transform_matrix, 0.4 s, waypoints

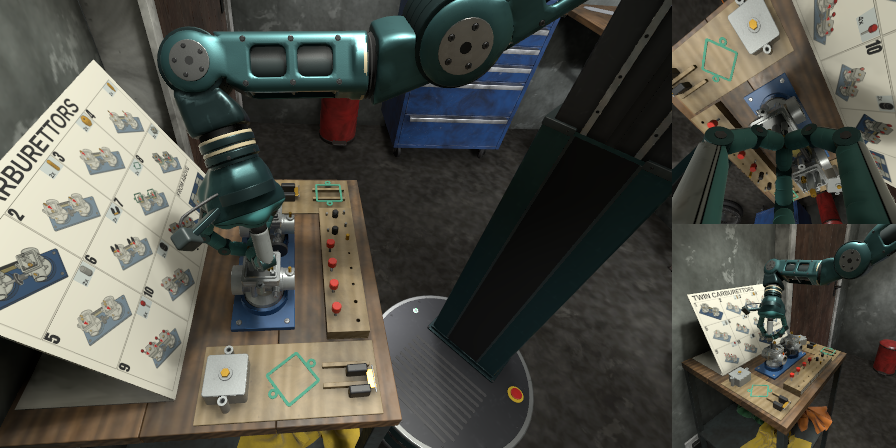R 497 -255 118, 0 0 -100, -16 -99 0, 2, tips 0 -9 136, 8 5 136, -8 5 136. Base. Camera 657 40 520, -52 -46 -72, -72 69 8
matrix: 0.988 -0.155 -0.004 0.497 -0.155 -0.988 -0.004 -0.255 -0.003 0.004 -1.000 0.118; gripper: 0.002; thumb: 0.000 -0.009 0.136; index: 0.008 0.005 0.136; middle: -0.008 0.005 0.136
base: 0.000 0.000 0.000

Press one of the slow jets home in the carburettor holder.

matrix: 0.988 -0.155 -0.002 0.497 -0.155 -0.988 -0.005 -0.256 -0.002 0.006 -1.000 0.105; gripper: 0.000; thumb: 0.000 -0.007 0.134; index: 0.003 0.002 0.133; middle: -0.003 0.002 0.132
